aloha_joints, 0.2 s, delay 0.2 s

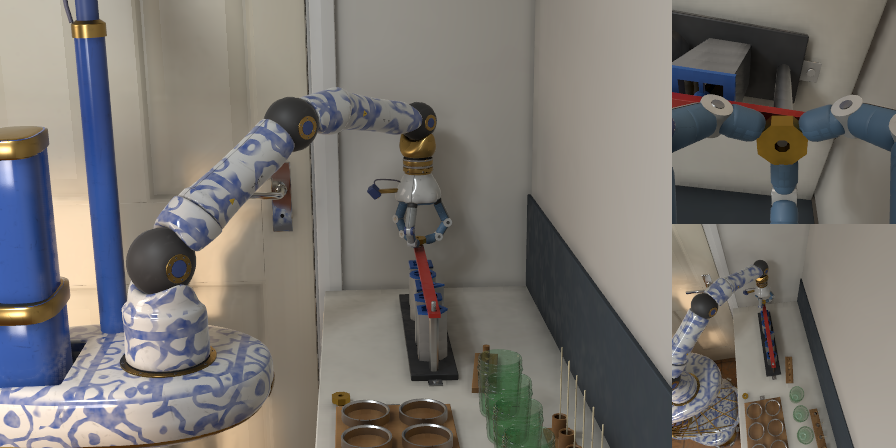R joints -41 50 2 53 -2 77 -26, 508 405 123, 0 0 -100, 36 93 -1, 24, tips 0 -21 131, 17 9 131, -17 10 131. Torso joints 463. Base. Camera 361 -1640 720, -1 97 -26, 100 0 -3
[-0.722, 0.872, 0.033, 0.926, -0.027, 1.349, -0.457, 0.17, 0.000, -0.021, 0.131, 0.017, 0.009, 0.131, -0.017, 0.010, 0.131, 0.463, 0.000, 0.000, 0.000]

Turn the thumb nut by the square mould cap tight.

[-0.819, 0.865, -0.175, 0.948, 0.132, 1.338, 0.368, 0.07, 0.000, -0.013, 0.127, 0.004, 0.002, 0.123, -0.004, 0.002, 0.122, 0.464, 0.000, 0.000, 0.000]
